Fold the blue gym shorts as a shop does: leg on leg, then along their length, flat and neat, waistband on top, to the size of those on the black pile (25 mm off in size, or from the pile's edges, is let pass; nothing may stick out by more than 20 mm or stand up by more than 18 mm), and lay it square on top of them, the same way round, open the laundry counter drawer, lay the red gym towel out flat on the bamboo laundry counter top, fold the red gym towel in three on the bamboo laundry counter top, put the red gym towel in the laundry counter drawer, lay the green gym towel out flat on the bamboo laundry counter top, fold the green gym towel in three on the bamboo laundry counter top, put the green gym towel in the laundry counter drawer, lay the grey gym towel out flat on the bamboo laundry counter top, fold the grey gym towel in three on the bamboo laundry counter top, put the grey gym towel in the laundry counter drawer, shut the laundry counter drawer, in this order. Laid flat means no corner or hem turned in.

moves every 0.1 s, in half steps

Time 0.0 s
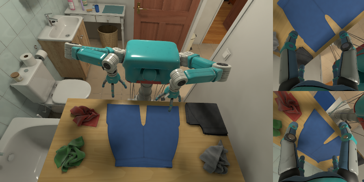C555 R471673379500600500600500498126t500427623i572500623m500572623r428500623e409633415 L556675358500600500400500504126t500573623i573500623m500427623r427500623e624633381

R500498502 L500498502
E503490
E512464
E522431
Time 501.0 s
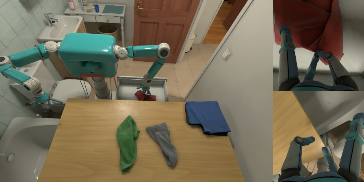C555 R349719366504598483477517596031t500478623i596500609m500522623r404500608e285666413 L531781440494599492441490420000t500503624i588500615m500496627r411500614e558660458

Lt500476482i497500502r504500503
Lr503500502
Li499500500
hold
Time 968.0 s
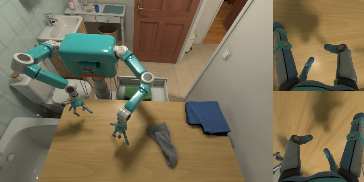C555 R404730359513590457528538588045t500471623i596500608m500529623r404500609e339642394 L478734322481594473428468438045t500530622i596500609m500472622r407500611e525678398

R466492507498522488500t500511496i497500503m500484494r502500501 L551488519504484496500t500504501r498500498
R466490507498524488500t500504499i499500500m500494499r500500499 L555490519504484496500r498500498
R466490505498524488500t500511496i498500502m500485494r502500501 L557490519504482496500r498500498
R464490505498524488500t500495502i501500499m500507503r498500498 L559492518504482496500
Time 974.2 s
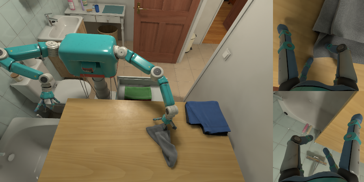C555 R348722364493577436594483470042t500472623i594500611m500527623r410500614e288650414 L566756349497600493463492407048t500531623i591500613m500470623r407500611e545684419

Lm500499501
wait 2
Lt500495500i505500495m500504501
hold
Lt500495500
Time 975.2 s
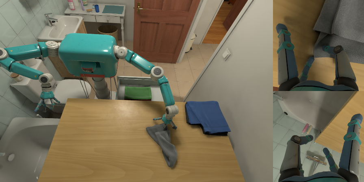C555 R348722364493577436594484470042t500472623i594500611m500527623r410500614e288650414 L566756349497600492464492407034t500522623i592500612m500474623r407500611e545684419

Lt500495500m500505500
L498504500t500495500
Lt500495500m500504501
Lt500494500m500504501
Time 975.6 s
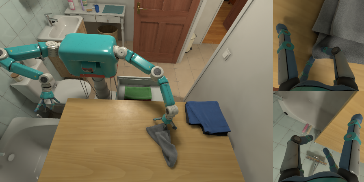C555 R348722364493577436594484470042t500472623i594500611m500527623r410500614e288650414 L566756348497600492463491407024t500517624i592500612m500479623r407500611e545684419

Lt500494500
L500506500t500494499m500505500
Lt500494499m500505500
Lt500494499m500505500
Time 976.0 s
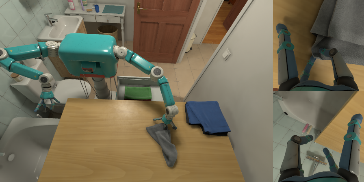C555 R348722364493577436594483470042t500472623i594500611m500527623r410500614e288650414 L566756348496600492463491407013t500511623i592500612m500484623r407500611e545684419

Lt500495500m500504500
Lt500495500m500504500
Lt500498500m500504500r497500497
Lt500501500m500505500
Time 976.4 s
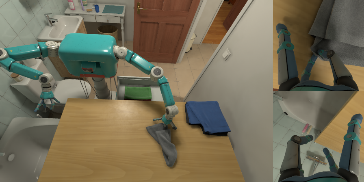C555 R348722364493577436594483469042t500472623i594500611m500527623r410500614e288650414 L566756348496600491463490407005t500506623i592500612m500488623r407500611e545684419

L500506506m500505500
Lm500506500
Lm500506500
Lm500506500
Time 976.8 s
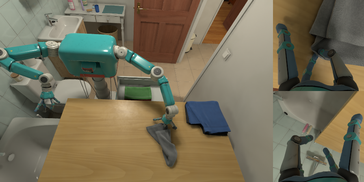C555 R348722364493577436594483470042t500472623i594500611m500527623r410500614e288650414 L566756348496600491464491407003t500508624i592500612m500492624r407500612e545684419

Lm500508501
Lm500508500
L498506500t500493496m500513496
Lt500481489i502500499m500523481r499500499
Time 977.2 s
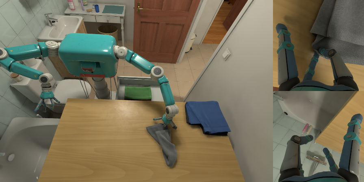C555 R348722364493576436594483470042t500472623i594500611m500527623r410500614e288650414 L567756349497600492464491407001t500511625i593500612m500497626r407500612e545684419

Lt500472480i499500501m500533466r501500501
L498506500t500470477i496500503m500536460r504500503
L498504500i494500505m500537461r504500503
Li494500504m500538462r505500503
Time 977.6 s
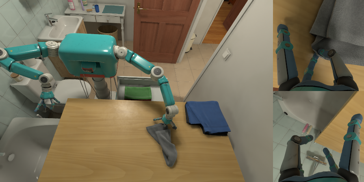C555 R348722364493577436594484470042t500472623i594500611m500527623r410500614e288650414 L566756348496600492464491407000t500508623i590500614m500495625r411500615e545684419

L498504502i494500504r505500503
Lr505500503
L498506502i495500503r506500503
Li495500503r506500503
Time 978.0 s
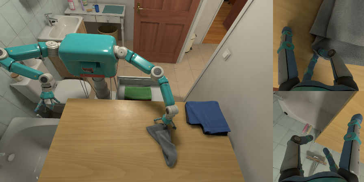C555 R348722364493577436594484470042t500472623i594500611m500527623r410500614e288650414 L566756348497600492464491407000t500508623i584500618m500495625r417500618e545684419

Lr506500503
Li497500502r506500503
hold
hold
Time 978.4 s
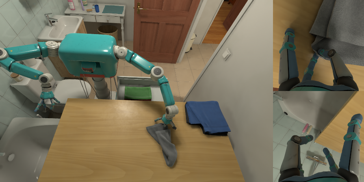C555 R348722364493577436594483470042t500472623i594500611m500527623r410500614e288650414 L566756348497600492464491407000t500508623i580500620m500495625r424500622e545684419

hold
Li501500499
hold
Li501500499
Li498500501
hold
Li497500501
hold
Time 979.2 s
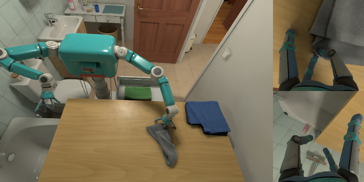C555 R348722364493577436594483470042t500472623i594500611m500527623r410500614e288650414 L566756348497600492464491407000t500508623i578500621m500495625r425500622e545684419

hold
Li498500501
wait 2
L498498502
L496490500
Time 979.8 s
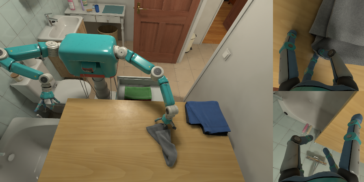C555 R348722364493577436594484470042t500472623i594500611m500527623r410500614e288650414 L566756348496600492463491407000t500508623i575500622m500495625r425500622e545684419

L496480500
L496472500
L496470500
L496472500
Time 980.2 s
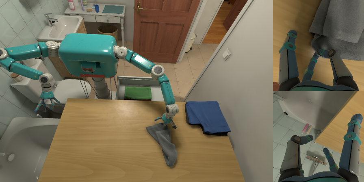C555 R348722364493577436594484470042t500472623i594500611m500527623r410500614e288650414 L565751348496600492463491407000t500508623i575500622m500495625r425500622e546681420

L496476500
L496480500
L498486500
hold
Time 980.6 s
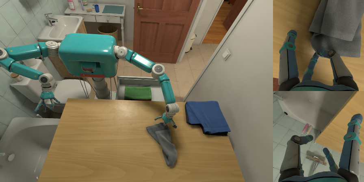C555 R348722364493577436594484470042t500472623i594500611m500527623r410500614e288650414 L565747348496600492463491407000t500508623i575500622m500495625r425500622e547679421

hold
hold
L496486500498498500500
L492472496498496500500
L492464494496496500500
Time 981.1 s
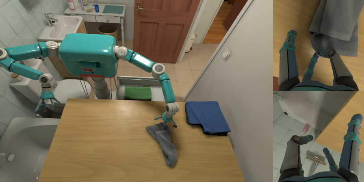C555 R348722364493577436594484470042t500472623i594500611m500527623r410500614e288650414 L564745347497600491465490407000t500508623i575500622m500495625r425500622e547678421

L490466494496496500500
L488464494496494500500
L488464494496494500500
L488462494496494500500
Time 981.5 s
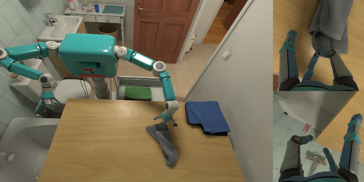C555 R348722364493577436594484469042t500472623i594500611m500527623r410500614e288650414 L562738346497599488468488406000t500508623i575500622m500495625r425500622e548674423

L488462494496494500500t500473479
L486460494496494500500
L484460494496494500500
L482458494496494500500
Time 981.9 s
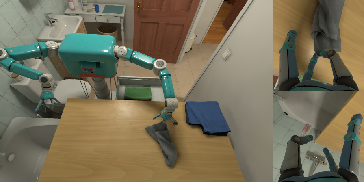C555 R348722364493577436594484469042t500472623i594500611m500527623r410500614e288650414 L558729344498599485473485405000t500506622i575500622m500496625r425500622e549670424

L482460494496494500500
L482458494494494500500
L480458495494494500500
L478460495496492500500
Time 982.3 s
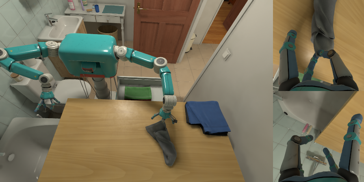C555 R348722364493577436594484470042t500472623i594500611m500527623r410500614e288650414 L554721342499598481477481404000t500506622i575500622m500496625r425500622e549667425

L478460495496492500500
L476458497496492502500
L474456497496492504500
L474454497496490506500
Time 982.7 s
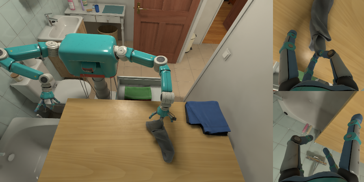C555 R348722364493577436594484470042t500472623i594500611m500527623r410500614e288650414 L549712341499598478484478404000t500506622i575500622m500496625r425500622e549664425

L470454497496490506500
L468452497496490504500
L466452497496490504500
L466452495494490506500
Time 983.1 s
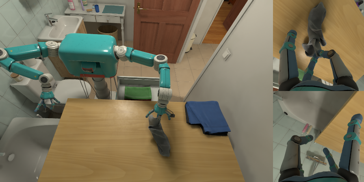C555 R348722364493577436594484469042t500472623i594500611m500527623r410500614e288650414 L542702340497597475492475404000t500506622i575500622m500496625r425500622e548661425

L464452495494490506500
L462452497496490506500
L458452497496490504500
L458456497496490504500
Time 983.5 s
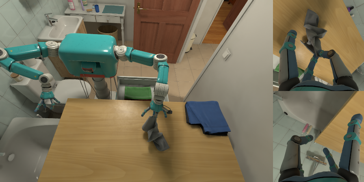C555 R348722364493577436594484469042t500472623i594500611m500527623r410500614e288650414 L534693338495596471501471404000t500505622i575500622m500496625r425500622e547658424

L458458499496490506500
L458458499496490506500
L456462499494490506500
L454466499494490506500
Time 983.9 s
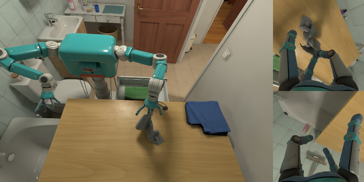C555 R348722364493577436594484469042t500472623i594500611m500527623r410500614e288650414 L524684338494594467509468406000t500505622i575500622m500496625r425500622e545656422

L454468501496490506500e492484494
L454472501496490506500
L454476503496488506500t500476481
L452482503498488506500
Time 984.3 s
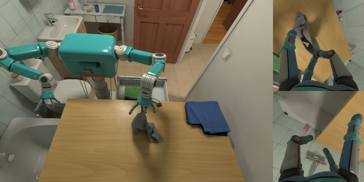C555 R348722364493577436594484469042t500472623i594500611m500527623r410500614e288650414 L514679338492593464519466408000t500505622i575500622m500496625r425500622e543653421

L452484503500490508500
L450484503500490510500
L452486505500490510500
L470490505
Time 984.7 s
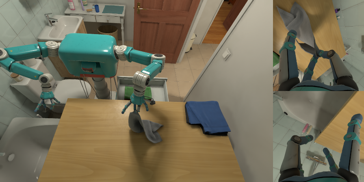C555 R348722364493577436594484469042t500472623i594500611m500527623r410500614e288650414 L503676338489592463528468410000t500505622i575500622m500496625r425500622e541652418

hold
hold
hold
hold
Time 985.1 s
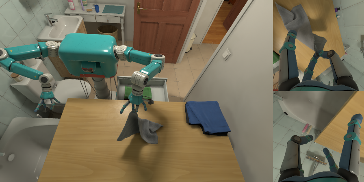C555 R348722364493577436594484470042t500472623i594500611m500527623r410500614e288650414 L502676338489592463529468410000t500505622i575500622m500496625r425500622e541652417

L478492503500494504500
L456486503500490508500
L444484503500490510500
L444484505500490510500
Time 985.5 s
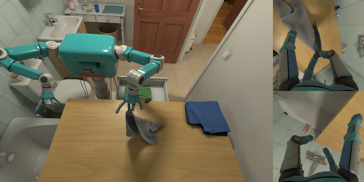C555 R348722364493577436594484469042t500472623i594500611m500527623r410500614e288650414 L494674338487592463535470412000t500505622i575500622m500496624r425500622e539651415

L444486507500488510500
L442488508500490510500
L442488508500490510500
L442488508500490510500
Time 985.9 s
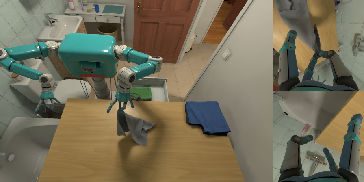C555 R348722364493577436594484469042t500472623i594500611m500527623r410500614e288650414 L482672340483591462545473415000t500505622i575500622m500495625r425500622e535650411

L444490507500490510500
L444492507502490510500
L444492507502490508500
L444492507500490508500
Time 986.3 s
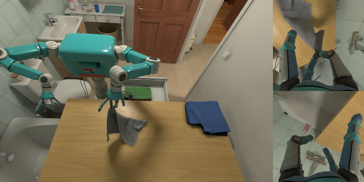C555 R348722364493577436594484469042t500472623i594500611m500527623r410500614e288650414 L469670341480590462553477418000t500505622i575500622m500495625r425500622e530650406

L444494507500490510500
L446494507500490510500
L448494507500490508500
L448494507500490508500
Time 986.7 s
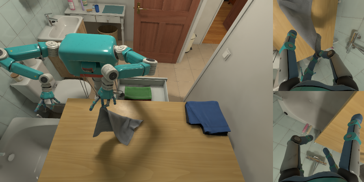C555 R348722364493577436594484469042t500472623i594500611m500527623r410500614e288650414 L457670342477589460561481423000t500505622i575500622m500495625r425500622e525649402

L450496507502490508500e476490487
L452496507502492508500
L452496507502492508500
L454498507502492508500
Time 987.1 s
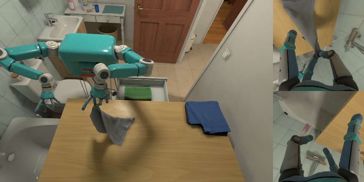C555 R348722364493577436594484469042t500472623i594500611m500527623r410500614e288650414 L446669343475588460567486427000t500505622i575500622m500495625r425500622e519647399

L454498507502492506500
L454498509502494506500
L456498509502494506500
L458498507502492508500
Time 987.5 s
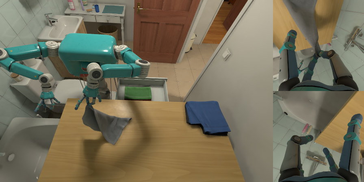C555 R348722364493577436594484469042t500472623i594500611m500527623r410500614e288650414 L436670345473588460571491430000t500504622i575500622m500495625r425500622e513646396

L458498507502492508500
L458498509502494506500
L460500509502494504500
L462500509502494506500
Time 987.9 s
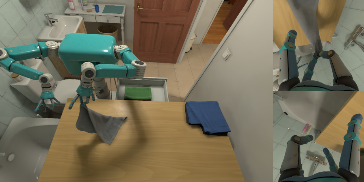C555 R348722364493577436594484469042t500472623i594500611m500527623r410500614e288650414 L428670346471587461575495434000t500504622i575500622m500495625r425500622e507646393

L464500507502494506500
L466500507502494506500
L464500509502494504500
L466498507502494504500
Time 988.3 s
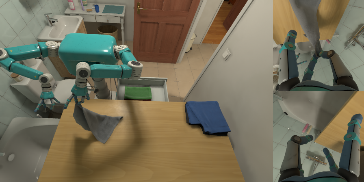C555 R348722364493577436594484469042t500472623i594500611m500527623r410500614e288650414 L419671347469587461578499438000t500504622i575500622m500495625r425500622e501646391

L468500507502496504500
L474500507502496504500
L484498504
L494496504500498502500
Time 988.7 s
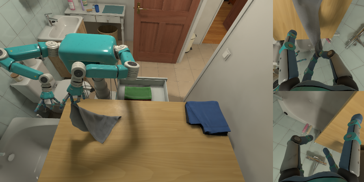C555 R348722364493577436594484469042t500472623i594500611m500527623r410500614e288650414 L414671348469587461580502440000t500504622i575500622m500495625r425500622e497646390

hold
hold
hold
hold
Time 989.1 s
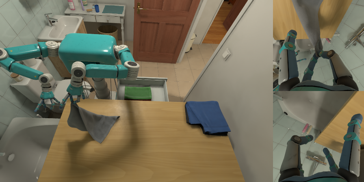C555 R348722364493577436594484470042t500472623i594500611m500527623r410500614e288650414 L413671348468587461580503440000t500504622i575500622m500495625r425500622e497646390

hold
hold
hold
hold
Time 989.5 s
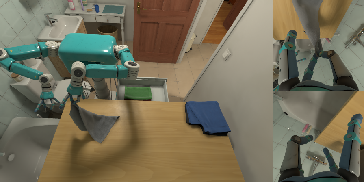C555 R348722364493577436594484470042t500472623i594500611m500527623r410500614e288650414 L414671348468587461580503440000t500504622i575500622m500495625r425500622e497646390

hold
hold
hold
L500498502
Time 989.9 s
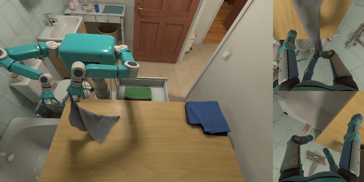C555 R348722364493577436594484470042t500472623i594500611m500527623r410500614e288650414 L414671348468587461580503440000t500504622i575500622m500495625r425500622e497646390

hold
hold
hold
L500496502
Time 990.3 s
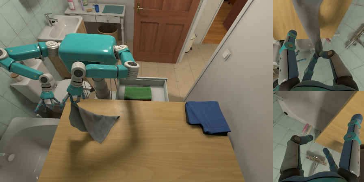C555 R348722364493577436594484470042t500472623i594500611m500527623r410500614e288650414 L414671348468587461580503440000t500504622i575500622m500495625r425500622e497646390

hold
hold
hold
hold
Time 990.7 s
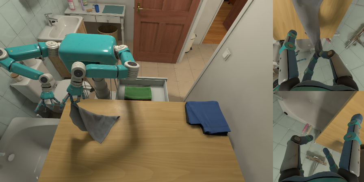C555 R348722364493577436594484470042t500472623i594500611m500527623r410500614e288650414 L414671348468587461580503440000t500504622i575500622m500495625r425500622e497646390

hold
hold
hold
hold
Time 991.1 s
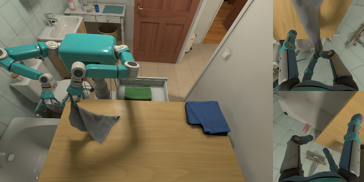C555 R348722364493577436594484470042t500472623i594500611m500527623r410500614e288650414 L414671348468587461580503440000t500504622i575500622m500495625r425500622e497646390

hold
hold
hold
hold
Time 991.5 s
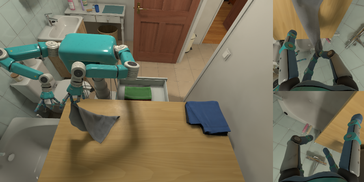C555 R348722364493577436594484470042t500472623i594500611m500527623r410500614e288650414 L414671348468587461580503440000t500504622i575500622m500495625r425500622e497646390

hold
hold
hold
hold
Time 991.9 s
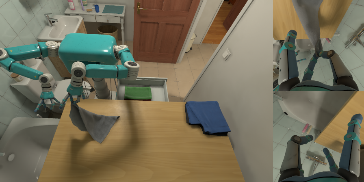C555 R348722364493577436594484470042t500472623i594500611m500527623r410500614e288650414 L414671348468587461580503440000t500504622i575500622m500495625r425500622e497646390

hold
hold
hold
hold
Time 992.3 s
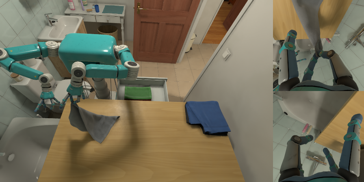C555 R348722364493577436594484470042t500472623i594500611m500527623r410500614e288650414 L414671348468587461580503440000t500504622i575500622m500495625r425500622e497646390

hold
R510496498498494496500
R518494494496486494500
R522494491494482492500
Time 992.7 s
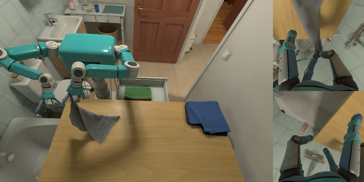C555 R350722363498576435595481474042t500472623i594500611m500527623r410500614e287650415 L414671348468587461580503440000t500504622i575500622m500495625r425500622e497646390

R526494489492480492500
R530492487492478492500e496504502
R530492487492476490500e492502506
R532492487492474488500
